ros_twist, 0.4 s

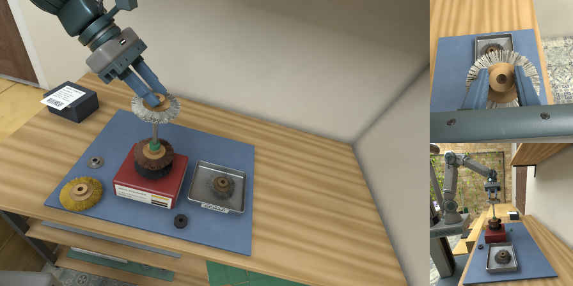R 437 -261 330, -13 -73 -67, -99 17 0, 31. Camera 51 -317 605, 70 -16 -70, -1 -98 22

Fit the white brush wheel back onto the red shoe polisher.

twist: {linear: {x: -0.001, y: 0.000, z: -0.071}, angular: {x: 0.00, y: 0.00, z: 0.02}}
gripper: {position: 0.021}
